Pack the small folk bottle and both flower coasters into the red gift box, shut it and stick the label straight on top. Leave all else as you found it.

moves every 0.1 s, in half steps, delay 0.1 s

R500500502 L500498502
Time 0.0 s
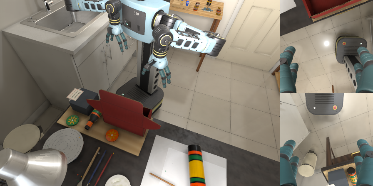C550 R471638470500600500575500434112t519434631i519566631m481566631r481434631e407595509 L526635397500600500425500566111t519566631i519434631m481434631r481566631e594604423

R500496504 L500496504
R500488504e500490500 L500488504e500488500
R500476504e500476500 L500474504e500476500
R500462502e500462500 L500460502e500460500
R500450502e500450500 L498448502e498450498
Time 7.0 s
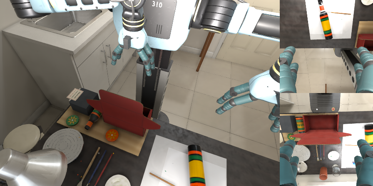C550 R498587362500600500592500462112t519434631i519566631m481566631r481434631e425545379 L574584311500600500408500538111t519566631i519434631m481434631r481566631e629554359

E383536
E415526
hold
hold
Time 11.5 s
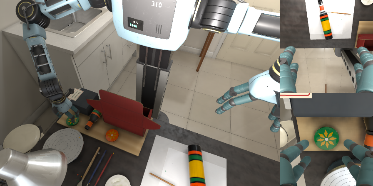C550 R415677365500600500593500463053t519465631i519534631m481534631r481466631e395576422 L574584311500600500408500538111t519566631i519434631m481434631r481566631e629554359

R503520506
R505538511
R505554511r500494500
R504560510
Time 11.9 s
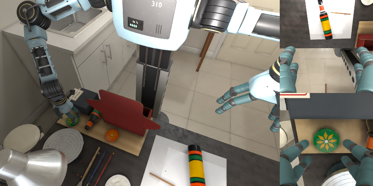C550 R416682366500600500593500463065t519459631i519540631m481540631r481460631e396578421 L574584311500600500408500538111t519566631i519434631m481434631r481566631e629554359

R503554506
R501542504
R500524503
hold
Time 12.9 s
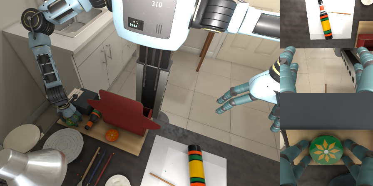C550 R416690366500600500593500463064t519461631i519540631m481540631r481460631e399582419 L574584311500600500408500538111t519566631i519434631m481434631r481566631e629554359

Rt500505500i500495500m500495500r500505500
Rt500505500i500495500m500495500r500505500
Rt500505500i500495500m500495500r500505500
Rt500501500i500498500m500498500r500502500
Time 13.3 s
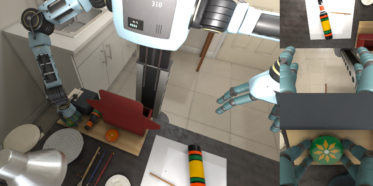C550 R416690366500600500593500463056t519465631i519537631m481537631r481464631e399582419 L574584311500600500408500538111t519566631i519434631m481434631r481566631e629554359

Rt500502499i500496499m500497499r500503499
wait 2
Rt500502500i500497500r500503500
hold
R501496501
R500482500
R500466500
R499448499
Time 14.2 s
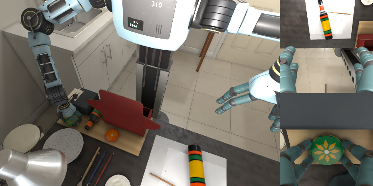C550 R416689366500600500593500463055t519465631i519536631m481536631r481465631e398582419 L574584311500600500408500538111t519566631i519434631m481434631r481566631e629554359

R497440497
R497454497
R499474499
R500490500
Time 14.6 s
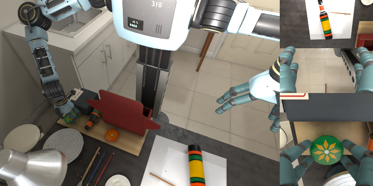C550 R416681366500600500593500463055t519465631i519536631m481536631r481465631e396578422 L574584312500600500408500538111t519566631i519434631m481434631r481566631e629554359

hold
hold
R500496503
R504480507500496500500e494484503
R507458513500490500500
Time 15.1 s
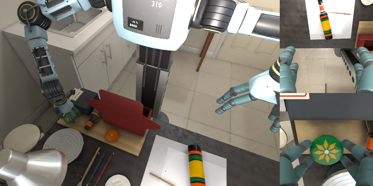C550 R416680365500600500593500463055t519465631i519536631m481536631r481465631e396577423 L574584311500600500408500538111t519566631i519434631m481434631r481566631e629554359

R512436527500484500500
R521424544500478500500
R534430564500476500500
R550446580500474500500
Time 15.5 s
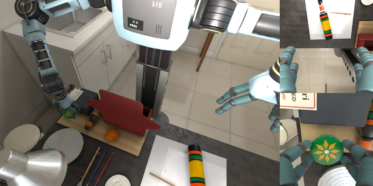C550 R417672369500600500595500470055t519465631i519536631m481536631r481465631e394573427 L574584311500600500408500538111t519566631i519434631m481434631r481566631e629554359

R568464584501474499500
R584478575501478499500
R601486549501484499500
R616492524501488499500
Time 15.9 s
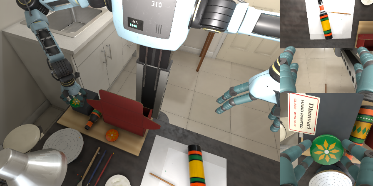C550 R427665381500600500599500483055t519465631i519536631m481536631r481465631e392569436 L574584312500600500408500538111t519566631i519434631m481434631r481566631e629554359

R632490500e514532420
R644490488500494500500
R652488475
R655492467500496500500
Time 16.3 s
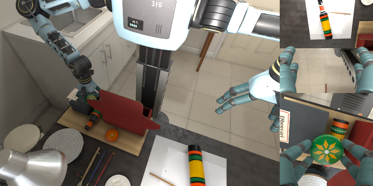C550 R450663382500600500599501489055t519465631i519536631m481536631r481465631e396576421 L574584311500600500408500538111t519566631i519434631m481434631r481566631e629553359

R652496461499496499500
R643504464500494497500
R619514468
R591528476499494499500
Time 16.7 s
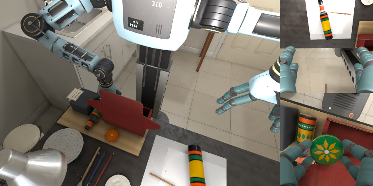C550 R471663377499600500600501491055t519465631i519536631m481536631r481465631e405584406 L574584311500600500408500538111t519566631i519434631m481434631r481566631e629554359

R554548484499496499500
R526568495e534530483
R508582500
R500588503
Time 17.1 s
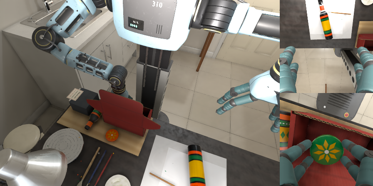C550 R483669373499600501600501493055t519465631i519536631m481536631r481465631e414591398 L574585311500600500408500538111t519566631i519434631m481434631r481566631e629554359

R497586503
R497578503
R499562504
R499546501
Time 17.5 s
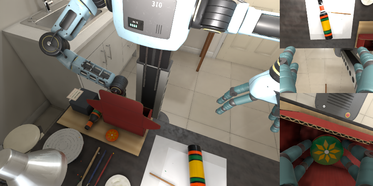C550 R483683373500600501600500494055t519465631i519536631m481536631r481465631e418596398 L574584311500600500408500538111t519566631i519434631m481434631r481566631e629554359

R500528503
hold
hold
hold
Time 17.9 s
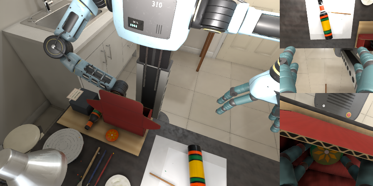C550 R483689373500600500600500494055t519465631i519536631m481536631r481465631e420598399 L574584311500600500408500538111t519566631i519434631m481434631r481566631e629554359

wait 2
R499496501t500501500i500498500m500498500r500501500 L483510508t500488500i500512500m500512500r500488500
R499490501t500499500i500499500m500499500r500499500 L463524514500502500500
R499476501t500498500i500502500m500502500r500498500 L436546520500504500500t500489500i500511500m500511500r500489500
R497458503t500497500i500503500m500503500r500497500 L415564527500506500500t500489499i500510499m500510499r500490499
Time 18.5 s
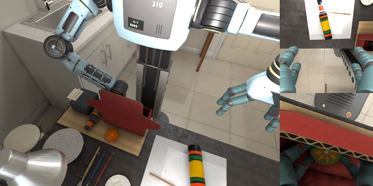C550 R483689373500600500600500494056t519464631i519537631m481536631r481464631e420598399 L572586312500600500408500538098t519557632i519442632m481442632r481558632e629553358

R500430503i500503500m500503500 L395580532500508500500t500489500i500511500m500511500r500489500
R499406501500502500500t500498500i500501500m500502500r500498500 L382588537499508501500t500489500i500511500m500511500r500489500
R497398503500508500500e472458491 L376594539499508501500t500497500i500506500m500506500r500494500
R494402506501518501500 L372596541500508503500t500488499i500519499m500519499r500481499e425482420
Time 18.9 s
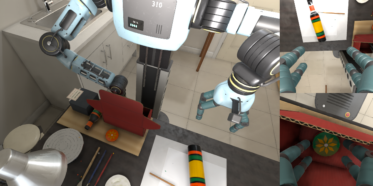C550 R483680373500600500600500493061t519462631i519539631m481539631r481462631e417595399 L557598316501600500409501542074t519544631i519454631m481454631r481546631e624551351

R483418514503542500500 L372598541500508503500t500497500i500504500m500504500r500496500e412490415
R469434522506566500500 L372596541500508503500t500487499i500518498m500518498r500482498e398496415
R443454536504586499500 L372598541500508503500t500504500i500495500m500495500r500506500e388506419
R421470551504598499500 L371596542500508503500i500494500m500494500r500506500
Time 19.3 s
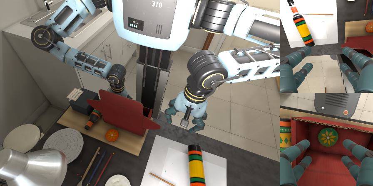C550 R481665375500600501597500475061t519461631i519539631m481539631r481462631e412589400 L537613321501600501411501546055t519536631i519465631m481465631r481535631e611549337

R404486559504602499500 L372598543500508503500
R396496559506604497500 L372596543499508501500
R395502555507604496500 L373598545497510503500
R397502549507604496500 L376598545497510503500e355550474
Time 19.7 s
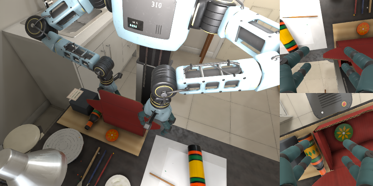C550 R465662384503600503564500423061t519461631i519539631m481539631r481462631e399585422 L515631329502600501413501550064t519541631i519460631m481460631r481540631e584555324

R398498547507598496500 L376598545499510504500e360556488
R398496541506592494500 L378598544499510504500e360558502
R406494524503588497500 L376598542499510504500
R417492503501590499500 L378598541
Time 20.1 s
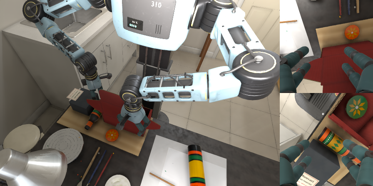C550 R451662390508600504521502402061t519461631i519539631m481539631r481462631e395578436 L497645334501600501416501554065t519541631i519460631m481460631r481540631e567561323

R424490479503594500500 L383600538497508503500
R424486459503598503500 L396600534497508503500
R427484442506600503500 L420596527
R432484430507602504500 L446586522499506504500
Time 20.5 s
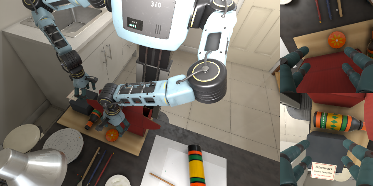C550 R437661389510600501470504405061t519461631i519539631m481539631r481462631e393572445 L478661341501600500419501558065t519541631i519460631m481460631r481540631e546573329

R443488421508604503500e499508456 L473576515e460546539
R459492417510604502500 L490566510e474536531
R476496415511604503500 L501546504499500501500
R491500416510604504500
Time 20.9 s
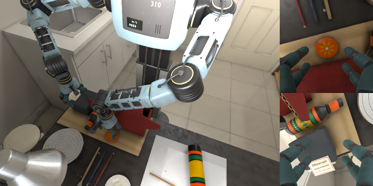C550 R426659375509600501419508443061t519461631i519539631m481539631r481462631e393573437 L471675344501600500420500560065t519541631i519460631m481460631r481540631e537583337

R510502424508598506500
R526506438506590509500
R547516457504584510500
R561530474501580513500
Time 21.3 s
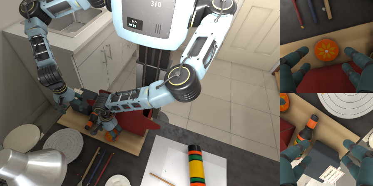C550 R427660363507600502400507493061t519461631i519539631m481539631r481462631e396579427 L471678344500600500420500560065t519541631i519460631m481460631r481540631e537583337

R558542488498572513500 L501498501
R547550496497560511500
R528556503497540506500e517530483
R517556506497522503500e513522487
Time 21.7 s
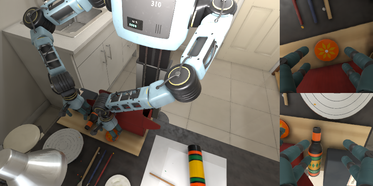C550 R435665360501600501404501528061t519461631i519539631m481539631r481462631e399584423 L471677344500600500420500560065t519541631i519460631m481460631r481540631e537583337

R507542507
R504522504
hold
hold
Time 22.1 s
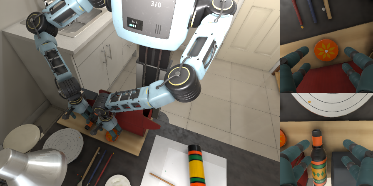C550 R436673361500600500407500537061t519461631i519539631m481539631r481462631e400587421 L471677344500600500420500560065t519541631i519460631m481460631r481540631e537583337

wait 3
R503498500
L504498501
R504498499
hold
hold
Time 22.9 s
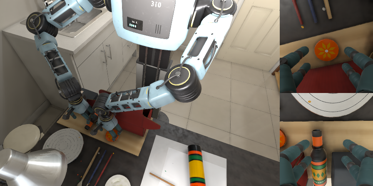C550 R436673361500600500407500537061t519461631i519539631m481539631r481462631e400587421 L471677344500600500420500560065t519541631i519460631m481460631r481540631e537583337

hold
L506518506
L508538511
L510556513
L507562510
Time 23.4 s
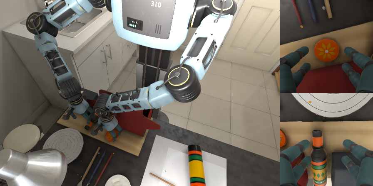C550 R437673361500600500407500537061t519461631i519539631m481539631r481462631e400587421 L472681345500600500420500560065t519541631i519460631m481460631r481540631e537586339

L506556506
L503544503
L504526501
hold
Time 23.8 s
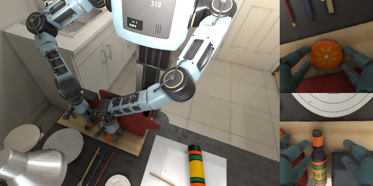C550 R436673361500600500407500537061t519461631i519539631m481539631r481462631e400587421 L472689345501600500420500560065t519541631i519460631m481460631r481540631e535591342

hold
Lr500501500
Li500499500
Lm500499500
Lt500495500i500505500m500505500r500495500
L503500503
Lt500495500
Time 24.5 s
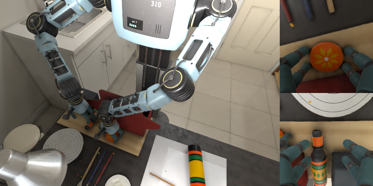C550 R437673361500600500407500537061t519461631i519539631m481539631r481462631e400587421 L472690345500600500420500560062t519539631i519460631m481460631r481540631e535591343

Lt500495500i500505500m500505500r500495500
Lt500495500i500505500m500505500r500495500
Lt500500501i500501500m500505500r500495500
L503500500m500500499r500495500
Lt500498500i500504500m500504500r500497500
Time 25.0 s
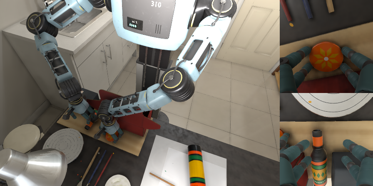C550 R437673361500600500407500537061t519461631i519539631m481539631r481462631e400587421 L472690345500600500420500560056t519536631i519463631m481464631r481536631e535591343

hold
R501500501
Lm500503500
hold
L503492500
L503478500e500482489
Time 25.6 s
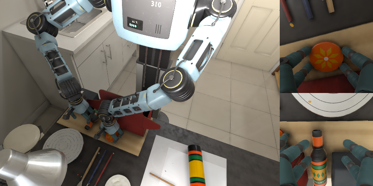C550 R436673361500600500407500537061t519461631i519539631m481539631r481462631e400587421 L472690345500600500420500560056t519536631i519464631m481464631r481535631e535591343

L501458499
L501442499
L501444499t500497500
L501460499
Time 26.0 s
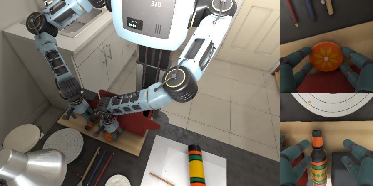C550 R436673361500600500407500537061t519461631i519539631m481539631r481462631e401587421 L472684345500600500420500560056t519536631i519464631m481464631r481535631e536588340

hold
hold
hold
hold
R517502497t500505500i500495500m500495500r500505500 L517496492500512500500
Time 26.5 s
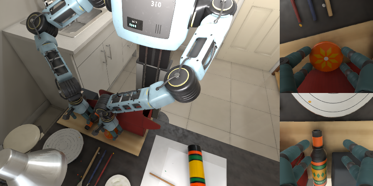C550 R436673361500600500407500537061t519461631i519539631m481539631r481462631e400587421 L472680345500600500420500560055t519535631i519464631m481464631r481535631e537585338

R531508495 L534494481500524500500
R537522495t500505500i500495500m500495500r500505500 L561490463500540500500
R535534496t500505500i500495500m500495500r500505500 L584486449500552500500e567466454
R524548499t500505500i500495500m500495500r500505500 L608482439500562500500e587458449
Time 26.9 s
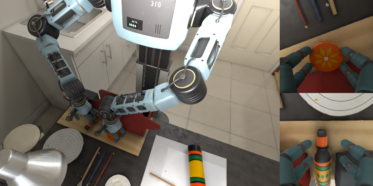C550 R440675360500600500407500537052t519466631i519534631m481535631r481466631e402589419 L478679341500600499429500570055t519535631i519464631m481464631r481535631e541584335

R514554500t500505500i500495500m500495500r500505500 L624476432500568500500e601450449
R506550503t500505500i500495500m500495500r500505500 L632476433501576499500e612452458
R501540504t500505500i500495500m500495500r500505500 L635476433501582499500e614452468
Rt500505500i500495500m500495500r500505500 L637478437501588499500e609452477
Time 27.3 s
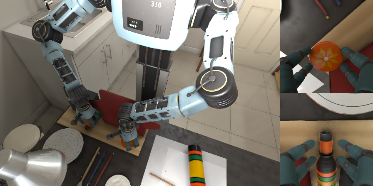C550 R442684360500600500407500537040t519472631i519529631m481529631r481471631e405593417 L497676330500600499461500592055t519535631i519464631m481464631r481535631e556576327

R501510501t500505500i500495500m500495500r500505500 L637478442501588499500e615460489
Rt500505500i500495500m500495500r500505500 L632478449501574499500e617470500
Rt500505500i500495500m500495500r500505500 L624476458501560499500e616476510
Rt500505500i500495500m500501500r500501500 L609476480499554499500e607486518
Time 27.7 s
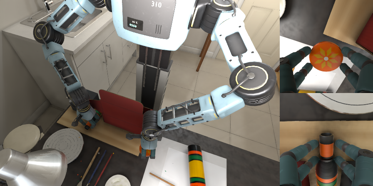C550 R442686360500600500407500537029t519479631i519523631m481525631r481476631e406594417 L518673321499600500505500600055t519535631i519464631m481464631r481535631e575569324

Rt500505500i500495500m500501500 L598474506499558499500e599488524
Rt500501500i500495500 L597472534499568499500e607492535
Rt500502499i500496499m500495499r500505499 L600468557501574499500e608492545
L592470578501574499500e604496552
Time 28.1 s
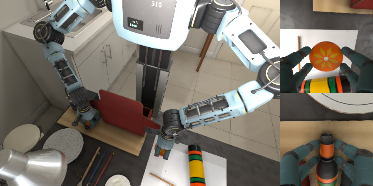C550 R443686360500600500407500537023t519481631i519520632m481525631r481476631e406594417 L534668322499600499538501592055t519535631i519464631m481464631r481535631e593567328

L578474594501572499500e591498554
Rr500503499 L556484610501574499500e570510549
L538492614500578497500e546514536
L513496602499574499500e520520520
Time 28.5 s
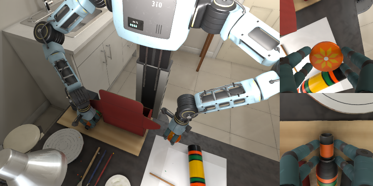C550 R443686360500600500407500537023t519481631i519520631m481524631r481478631e406594417 L547665336500600500572500569055t519535631i519464631m481464631r481535631e609567336

R499496501 L489496586500566500500e497522503
R500484500 L454494573500560500500e456532478
R500468500 L421492565501558499500
R499448499 L390488562501564499500
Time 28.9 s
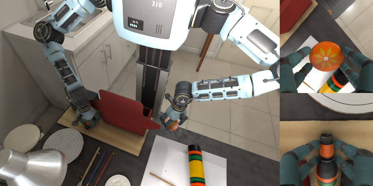C550 R443684360500600500407500537023t519481631i519520631m481524631r481477631e406594417 L544664350500600499593500538055t519535631i519464631m481464631r481535631e610570338

R497440497 L372484560501574499500
R497452497 L359484553501584501500
L357490545501590501500e331516461
Rt500501500i500498499m500498500r500503500 L361500535501590501500e338508477
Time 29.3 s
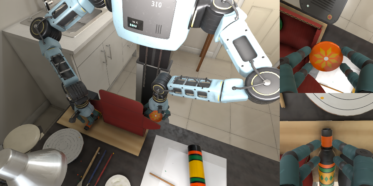C550 R442676359500600500407500537019t519483630i519518631m481521630r481480630e403591418 L524662359501600500600499497055t519535631i519464631m481464631r481535631e589576329

R501496501t500503501i500496501m500497501r500503501 L375512527501586501500
Rt500503501i500496501m500497501r500503501 L399522520500570503500
Rt500504501m500496501r500504501 L429532513500554503500
Rt500505500i500495500m500495500r500505500 L460550508500532503500
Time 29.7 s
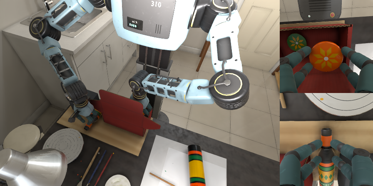C550 R442676359500600500407500537013t519486631i519515631m481518631r481483631e403591418 L504664363501600500588499453055t519535631i519464631m481464631r481535631e565578326

Rt500506500i500494500m500495500r500506500 L483564503
Rt500506500i500494500m500494500r500506500 L496552501
Rt500506500i500494500m500495500r500506500
Ri500495500m500495500r500506500
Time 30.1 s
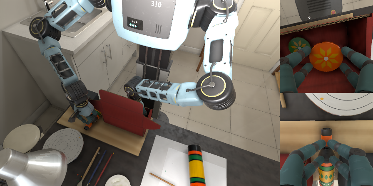C550 R442676359500600500407500537000t519492631i519509631m481513631r481489631e403591418 L500673363500600500583500444055t519535631i519464631m481464631r481535631e559582329

Rm500494500r500506500
Rm500495500
Rt500503499i500496498m500499499r500502499 L501512501
Rt500504498i500494497m500497498r500503498 L501540501
